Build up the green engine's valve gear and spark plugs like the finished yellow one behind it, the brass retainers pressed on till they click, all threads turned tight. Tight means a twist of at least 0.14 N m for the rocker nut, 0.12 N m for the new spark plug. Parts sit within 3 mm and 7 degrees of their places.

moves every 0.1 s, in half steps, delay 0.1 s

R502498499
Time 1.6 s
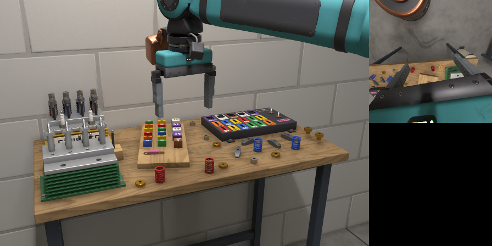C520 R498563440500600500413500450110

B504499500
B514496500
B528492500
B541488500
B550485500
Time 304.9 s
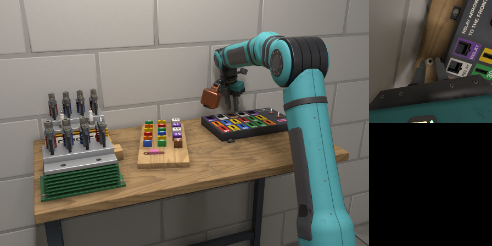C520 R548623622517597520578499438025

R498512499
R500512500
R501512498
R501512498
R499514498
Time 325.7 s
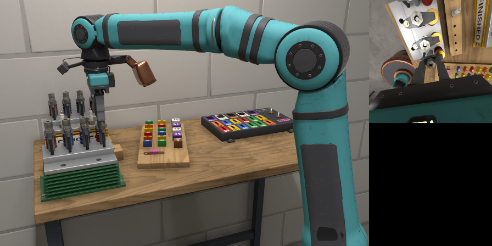C520 R439586493500600500457500590028

R502496499499346502500
R502496499499346502500
R504498499499346502500
R502498499499346502500
R502498499499346502500
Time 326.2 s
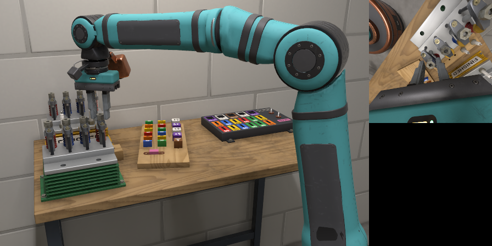C520 R439586493500600499400500499028

R502496499499346502500
R504496501499346502500
R504496501499346502500
R504498499499346502500
R502498499499346502500
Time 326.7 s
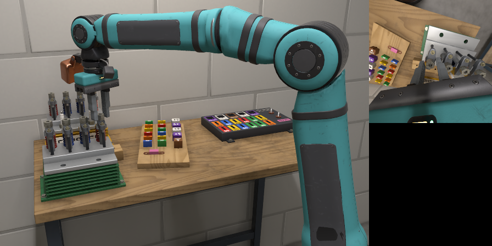C520 R439585493501600500450500413028

R502498499499346502500
R502496501499346502500
R502496501499346502500
R502496499500346500500
R502498499500346500500
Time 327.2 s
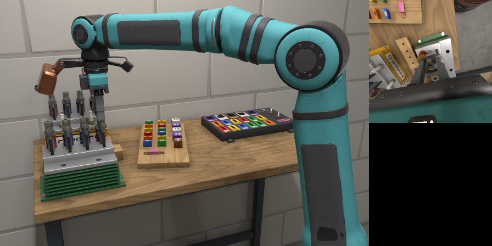C520 R439586493500600500540500409028

R502498499498346499500
R504498501498346499500
R504496501498346499500
R502496499500374500500
R502496499500420500500
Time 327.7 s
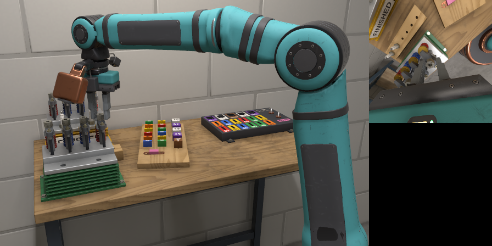C520 R439586493500600500599500488028

hold
hold
R502498499500496500500
hold
hold
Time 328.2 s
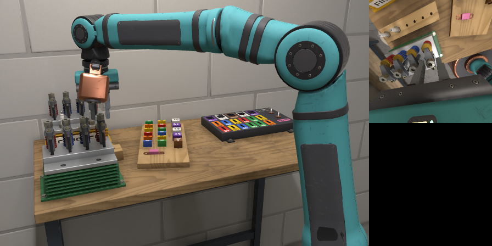C520 R439585493500600500597500523028

R502498499500500500472
hold
hold
hold
hold
R502496501500528500500
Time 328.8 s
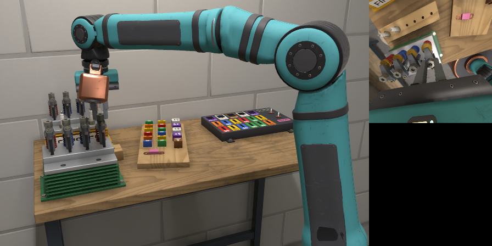C520 R439586493500600500597500524018

R502498501500574500500
R502498501500616500500
R504498501500640500500
R504498499500648500500
R504498499502652501500
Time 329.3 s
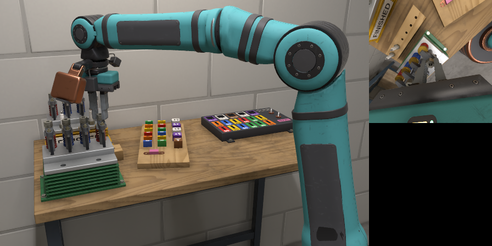C520 R439586493500600500594500466018

R504498499502654499500
R504498499501654498500
R504498499501654498500
R506498500501654498500
R507498498501654498500
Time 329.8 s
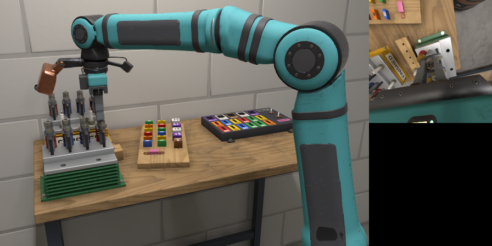C520 R439586493500600500519500402018

R507498498501654498500
R507498498501654498500
R505498497501654498500
R506498495501654498500
R506498495499654498500
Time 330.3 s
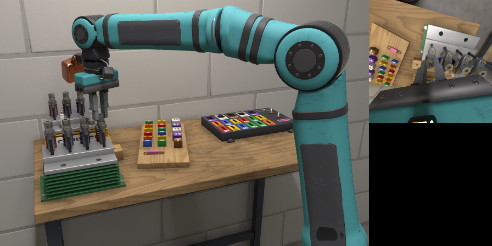C520 R439586493499600500425500434018

R506498495499654498500
R506498495499654498500
R504498495499654498500
R504498495498654499500
R504498495498654499500
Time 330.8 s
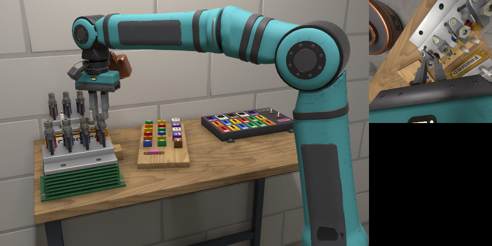C520 R439586493499600501409499541018

R504498495498654499500
R503498497498654499500
R501498496498654499500
R501498496498654499500
R501498496498632499500
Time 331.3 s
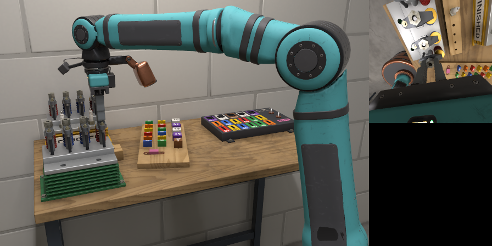C520 R439586493500600501479499598018

R501498496498590499500
R501496498500546500510
hold
hold
hold
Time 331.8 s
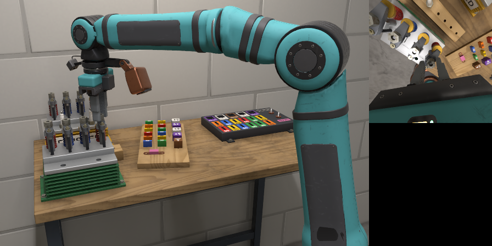C520 R439586493500600501528499596028

R504498499498480501500
R504498499498436501500
R502498499500394500500
R502496499500364500500
R502496499500352500500
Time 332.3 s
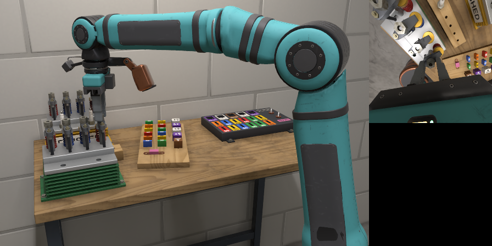C520 R439586493500600500494500600028

R502498499500348500500
R502498499499346502500
R502498499499346502500
R502496499499346502500
R504496499499346502500
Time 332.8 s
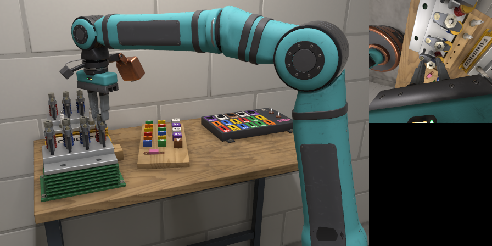C520 R439586493500600499412500547028

R502496499499346502500
R502498499499346502500
R502498499501346502500
R504498499499346502500
R504496499499346502500
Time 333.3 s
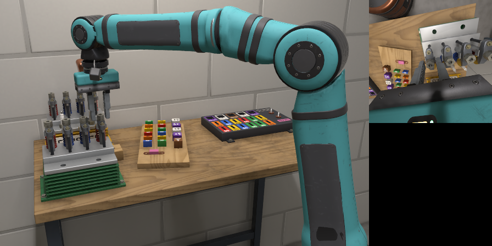C520 R439586493500600500421500439028

R504496501499346502500
R502496501499346502500
R502498501499346502500
R502498499499346502500
R502498499500346500500
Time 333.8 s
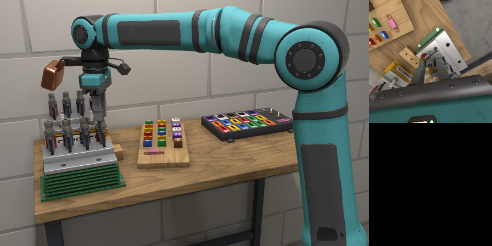C520 R439586493500600500502500400028

R502496499500346500500
R502496499498346499500
R502496501498346499500
R504498501498346499500
R502498501500346500500
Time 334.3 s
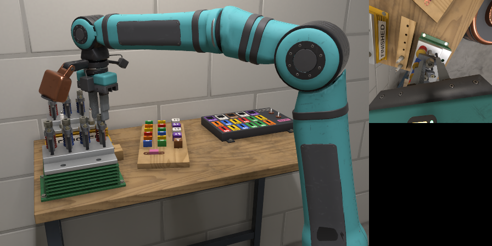C520 R439586493500600500592500460028

R502498499500360500500
R502496499500402500500
R502496499498446499500
hold
R502498499500492500500
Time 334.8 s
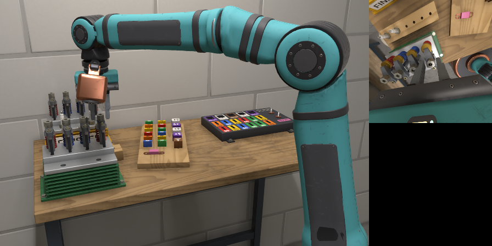C520 R439586493500600500598500522028

hold
hold
hold
R504496501500500500472
hold
hold
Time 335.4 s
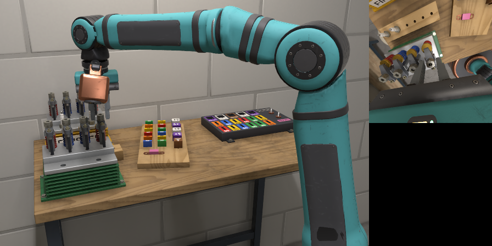C520 R439586493500600500597500524028

R502498499
R502498499500514500500
R502498499500556500500
R502498499500600500500
R502498499500632500500
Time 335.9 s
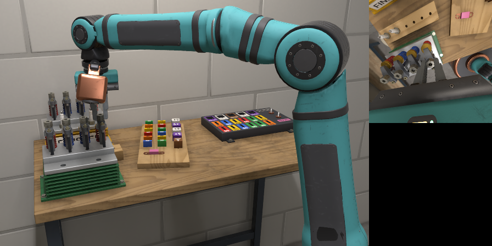C520 R439586493500600500600500509018

R504498499500646500500
R504498499500650500500
R504498499500652500500
R504498499500654500500
R504498499500654500500
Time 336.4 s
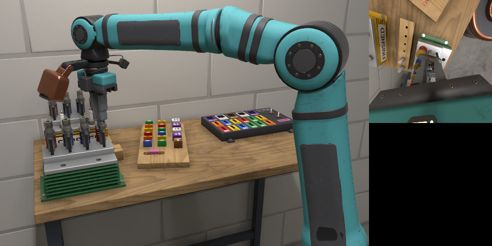C520 R439586493500600500563500423018

R504498499501654498500
R505498497501654498500
R505498497501654498500
R505498497501654498500
R505498497501654498500
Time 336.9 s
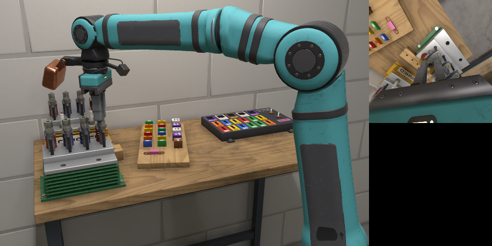C520 R439586493500600500475500403018

R505498497501654498500
R505498497501654498500
R506498495501654498500
R506498495499654498500
R504498495499654498500
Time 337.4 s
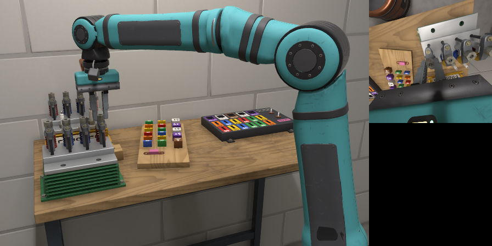C520 R439586493499600500404499472018

R504498495499654498500
R504498495499654498500
R503498497498654499500
R503498497498654499500
R503498497498654499500
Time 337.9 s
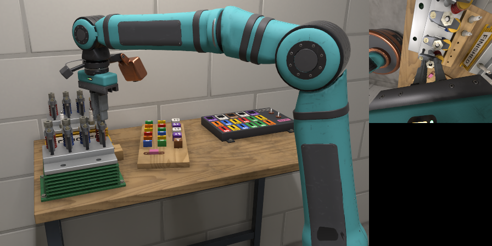C520 R439586493499600501427499569018

R503498497498654499500
R501498496498646499500
R501498496498608499500
R501498496498564499510
hold
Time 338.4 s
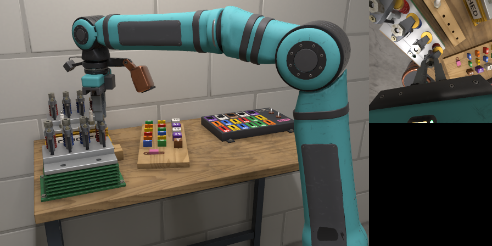C520 R439586493500600501517499599018

hold
R504496501
R504496501500492500500
R502496501500452500500
R502496499500408500500
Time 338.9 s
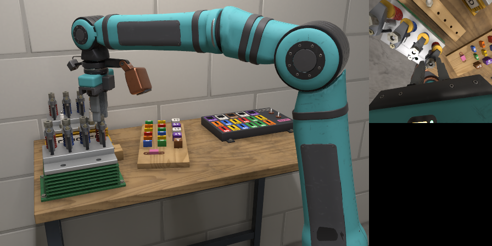C520 R439586493500600500528500596028

R502498499499372502500
R502498499499354502500
R502498499499348502500
R502496499500346500500
R502496499500344500500
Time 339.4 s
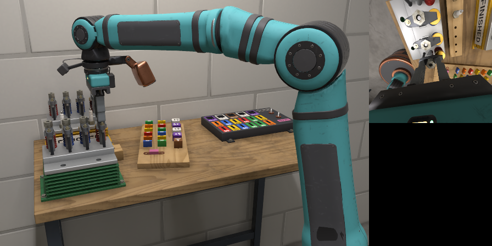C520 R439586493500600500453500588028

R502496499499344502500
R504498499499344502500
R504498499499346502500
R504498499501346502500
R502496499499346502500
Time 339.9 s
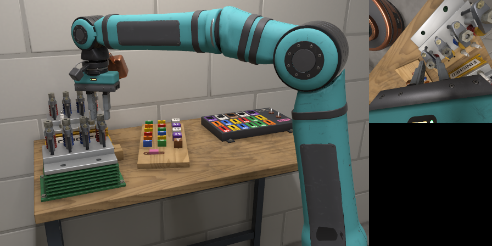C520 R439586493501600499400501503028

R502496499499344502500
R502496501499344502500
R502498501499344502500
R504498499499344502500
R504498499499344502500
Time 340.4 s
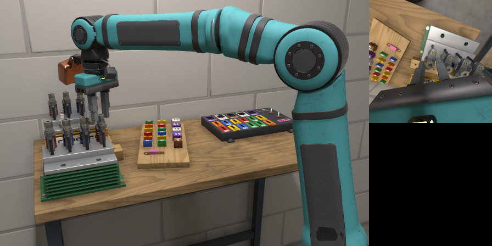C520 R439586493501600500447500415028

R502496499499346502500
R502496501499346502500
R502496501498352499500
R502498499498392499500
R502498499498436499500
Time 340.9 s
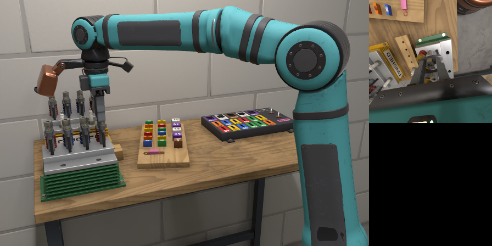C520 R439586493500600500554500416028

hold
hold
hold
hold
R502496499502500501472
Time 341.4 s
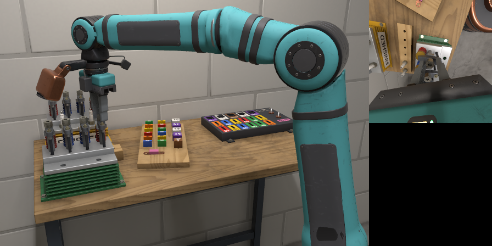C520 R439586493500600500569499428028

hold
hold
hold
R504496499500508500500
R504496499500546500500
R504496499500590500500
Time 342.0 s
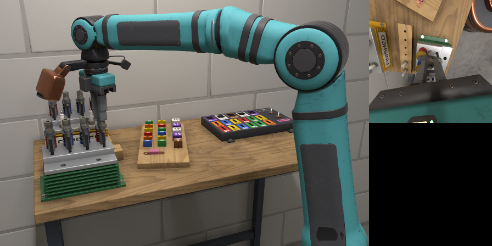C520 R439586493500600500569500427018

R505496497500626500500
R503496497500644500500
R503496497500650500500
R503496497500652500500
R503496497500652500500
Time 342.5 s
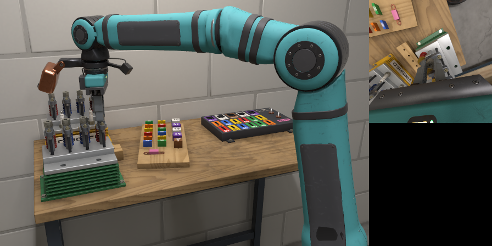C520 R439586493500600500500500400018

R505496497501654498500
R505496497501654498500
R505496497501654498500
R503496497501652498500
R503496497501652498500
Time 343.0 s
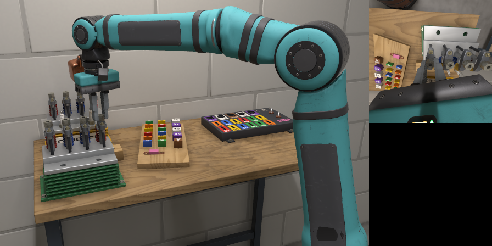C520 R439586493499600500415499448018

R503496497501654498500
R503498497501654498500
R503498497499654498500
R503498497499648498500
R503496497499616498500
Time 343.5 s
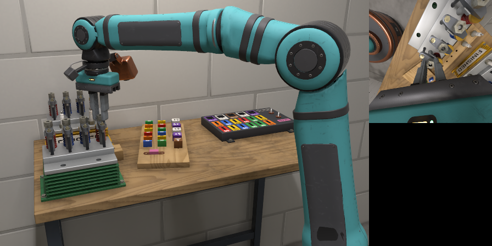C520 R439586493499600500411499546018

R503496497498582499500
R503496497498554499500
R503496497498540499500
R503496497498534499500
R503496497498532499500
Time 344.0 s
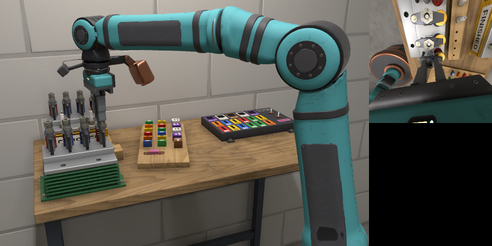C520 R439586493499600501451499587018

R503496497498532499500
R503496497498530499500
R503496497498530499500
R503496497498530499500
R503496497498532499500
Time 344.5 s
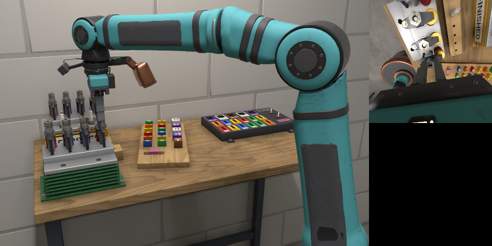C520 R439586493500600501470499595018

R503496497498532499500
R503496497498532499500
R503496497498532499500
R503496497498532499500
R503496497498530499500
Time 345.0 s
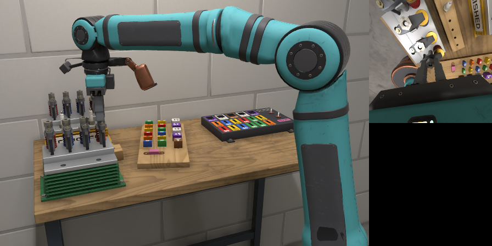C520 R439586493500600500490499599018

R502496499500494500500
hold
hold
hold
hold
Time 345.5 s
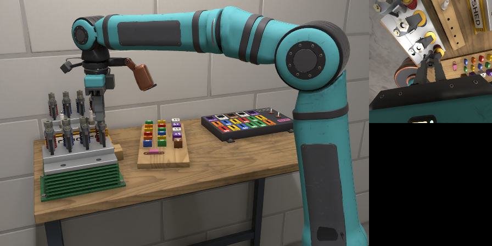C520 R439586493500600500493500600018

R502496499500498500510
hold
R502498499
hold
hold
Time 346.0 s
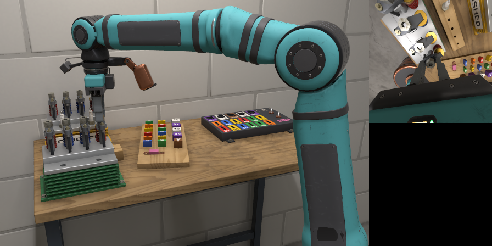C520 R439586493500600500492500600028

hold
hold
R502478499
R502458501500498500500
R496438501500486500500
R489434503499470502500
